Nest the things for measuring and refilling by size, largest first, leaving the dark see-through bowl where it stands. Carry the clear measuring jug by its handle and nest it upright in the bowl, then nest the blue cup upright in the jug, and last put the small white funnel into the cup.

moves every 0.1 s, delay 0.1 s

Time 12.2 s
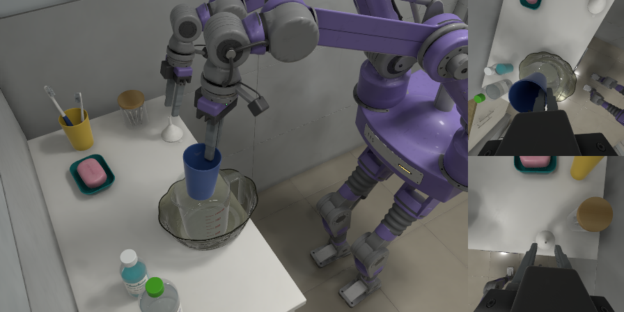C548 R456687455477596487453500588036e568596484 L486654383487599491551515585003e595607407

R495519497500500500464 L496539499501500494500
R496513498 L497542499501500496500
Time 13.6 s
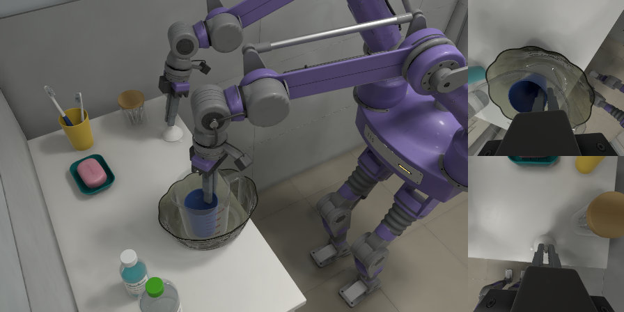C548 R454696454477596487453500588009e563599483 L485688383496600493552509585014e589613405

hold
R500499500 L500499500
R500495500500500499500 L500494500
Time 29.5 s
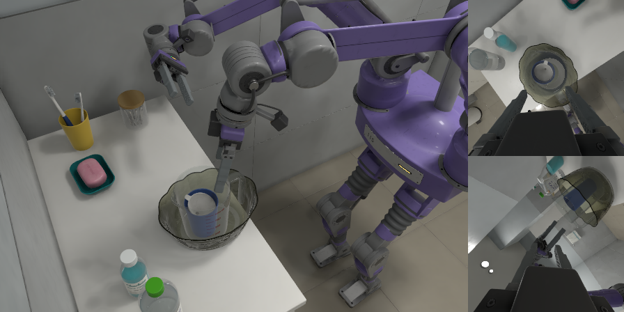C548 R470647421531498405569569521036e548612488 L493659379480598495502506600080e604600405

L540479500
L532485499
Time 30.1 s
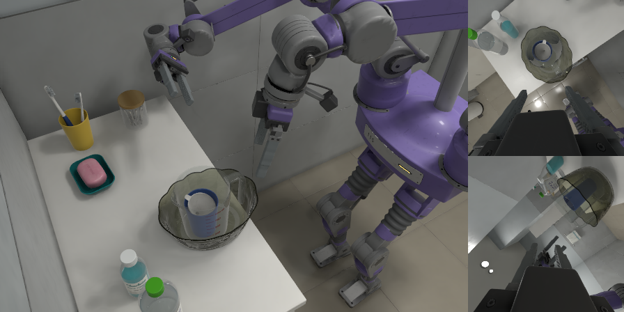C548 R470647421531498405569569521036e548612488 L510649378480598495502506600080e623589409

L500500500
hold
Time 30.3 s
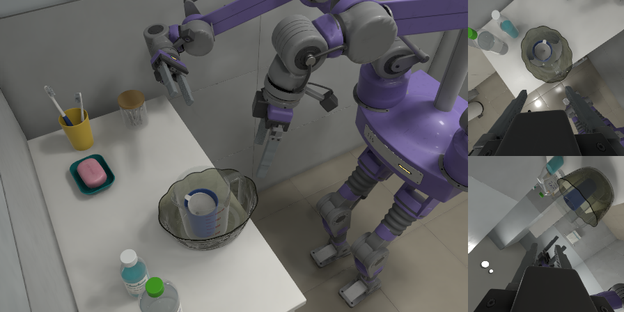C548 R470647421531498405569569521036e548612488 L510649378480598495502506600080e623589409

hold
hold
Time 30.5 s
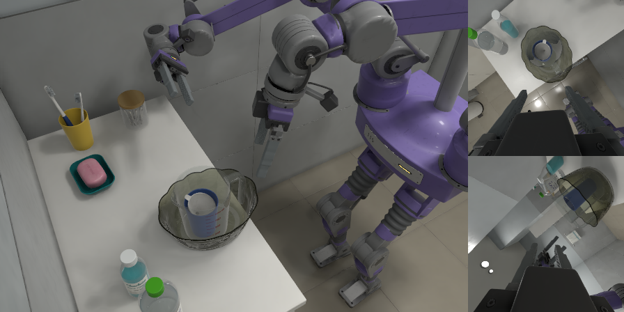C548 R470647421531498405569569521036e548612488 L510649378480598495502506600080e623589409

hold
hold
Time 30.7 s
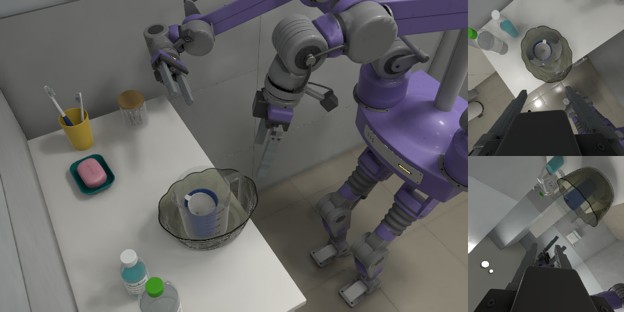C548 R470647421531498405569569521036e548612488 L510649378480598495502506600080e623589409

hold
hold
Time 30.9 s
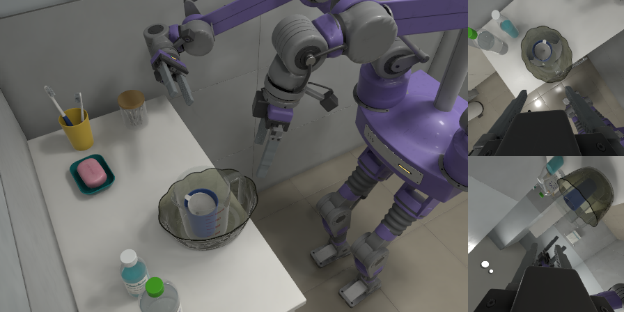C548 R470647421531498405569569521036e548612488 L510649378480598495502506600080e623589409

done
